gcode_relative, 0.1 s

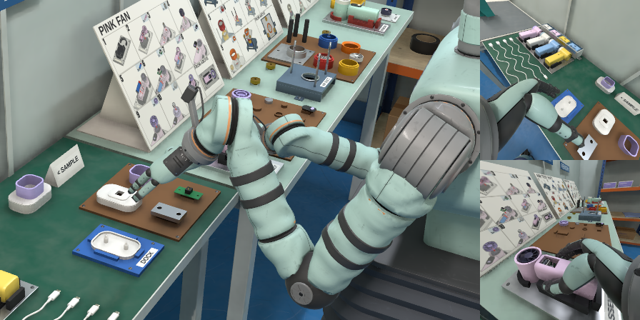R 489 -217 40, 74 5 -67, 6 -100 -1, 47, tips 14 9 104, 20 69 106, 6 69 106. L 486 178 175, 51 -56 -65, -36 -83 43, 81, tips 13 10 103, 18 -89 104, 3 -90 105. Base. Camera -34 1239 897, 29 -82 -50, -92 -38 10

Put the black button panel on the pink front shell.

T1 G91 G1 X0.1 Y0.0 Z5.9 A0.0 B0.0 C0.0 S46.8
